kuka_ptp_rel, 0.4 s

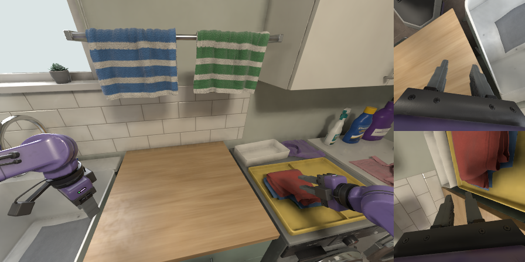R joints 118 130 75 136 -87 -62 -64, 419 -474 168, 82 0 -57, -57 1 -82, 26. L joints 154 51 38 114 -27 -97 33, 440 255 193, 0 0 -100, 63 78 0, 45. Torso joints 706. Base. Head -10 30. Camera 139 -16 597, 85 -16 -50, -18 -98 0

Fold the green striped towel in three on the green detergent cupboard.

R: PTP_REL {A1 0.08, A2 -2.40, A3 1.07, A4 -2.10, A5 4.38, A6 -1.43, A7 0.76}
L: PTP_REL {A1 -0.69, A2 0.22, A3 1.11, A4 -1.04, A5 0.74, A6 1.27, A7 -1.08}
